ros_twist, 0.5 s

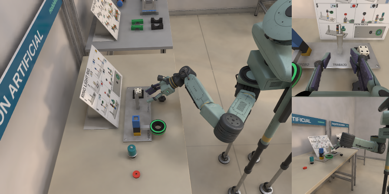R 726 -70 965, 79 -4 -61, -5 -100 0, 57. Camera 759 851 1979, -1 -67 -74, -100 6 -4

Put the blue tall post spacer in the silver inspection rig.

twist: {linear: {x: 0.027, y: 0.208, z: 0.066}, angular: {x: 0.00, y: -0.04, z: -0.02}}
gripper: {position: 0.057}
